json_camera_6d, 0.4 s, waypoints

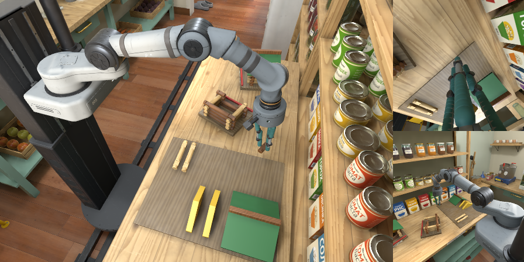R 254 47 905, 13 67 73, 96 9 -26, 23. Base. Camera 814, -1 -65 -76
{"arm": {"position": [0.254, 0.047, 0.905], "rotation": [0.237, -0.735, 0.636, 0.963, 0.089, -0.256], "gripper": 0.023}, "base": [0.000, 0.000, 0.000]}

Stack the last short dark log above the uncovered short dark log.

{"arm": {"position": [0.241, -0.011, 0.932], "rotation": [0.630, -0.611, 0.480, 0.774, 0.436, -0.460], "gripper": 0.016}, "base": [0.000, 0.000, 0.000]}
